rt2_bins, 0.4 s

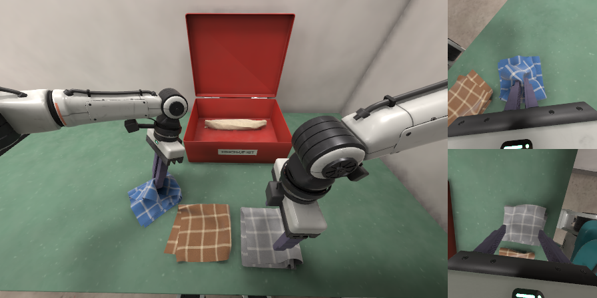R 288 -123 883, 0 0 -100, -100 2 0, 90. L 420 211 850, -30 33 -90, 75 67 0, 10. Base. Head 0 46. Camera 151 0 1279, 70 0 -72, 0 -100 0

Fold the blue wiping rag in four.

0 128 128 128 128 128 128 76 131 134 125 118 119 128 244 128 128 128 128 128
